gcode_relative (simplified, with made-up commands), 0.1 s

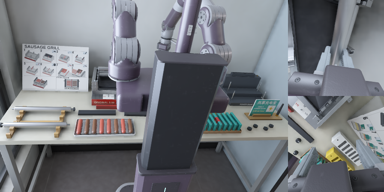R 475 -76 1099, 1 0 -100, 87 -50 1, 94. L 539 210 1004, 50 2 -86, 86 1 50, 27. Base. Camera -726 242 1610, 83 -16 -53, -12 -99 10

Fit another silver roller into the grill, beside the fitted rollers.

T2 G91 G1 X0.4 Y-0.5 Z-1.0 A0.1 B-0.2 C-0.1 S0.2
